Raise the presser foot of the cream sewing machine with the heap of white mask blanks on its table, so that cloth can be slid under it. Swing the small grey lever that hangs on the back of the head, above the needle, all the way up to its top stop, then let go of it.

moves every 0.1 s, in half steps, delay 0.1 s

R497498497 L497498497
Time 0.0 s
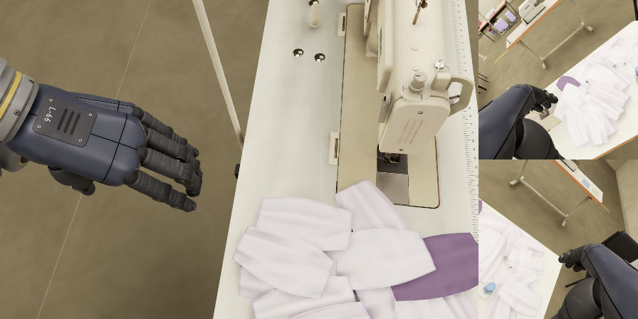C563 R481594202500600500599500483096t515488623i521606624m504606625r487607622l472604602e401597211 L459590286500600500401500517096t515512623i521394624m504394625r487393622l472396602e400602317

Lt507496501i500497499m500499500
Lt537473501i501491496m500491499r500496499
R498500499 Lt558443487i503475486m500478495r499487495l497496497
L498498499t550418467i505470479m500461483r496472485l494491493
Lt510412453i505470475m500465479r496469480l490484486
Lt486438464i503484485r496479484l491484485
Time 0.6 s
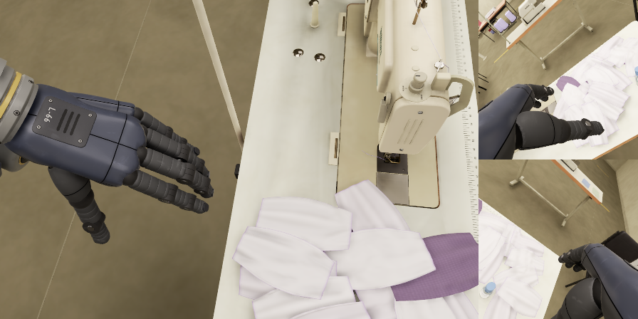C563 R481594202500600500599500483096t515488623i521606624m504606625r487607622l472604602e401597211 L459589286500600500401500517074t574460612i524373613m504370620r486379616l470394601e400602317

Li501495495m501491491l494492492
Lt488490496i501499498m501499499
Lt493502506i501509508m500523516r501511510l499501500
Lt490511513i502519515m500581519r504560521l502525513
Lt484517516i502523515m501606480r507599493l511566504
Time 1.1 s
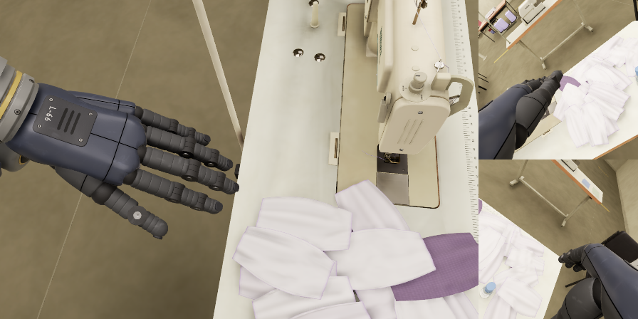C563 R481594202500600500599500483096t515488623i521606624m504606625r487607622l472604602e401597211 L459589286500600500401500517022t557401580i527366607m504362615r483365607l461384593e400602317

Lt477519514i502517510m501581444r506587450l517577471
Lt482510505i501507503m501534448r504543438l512551450
Lt490506501i500503501l507515460
Li500499499m500500493l502499484
Lt500503500m500499495l501499495
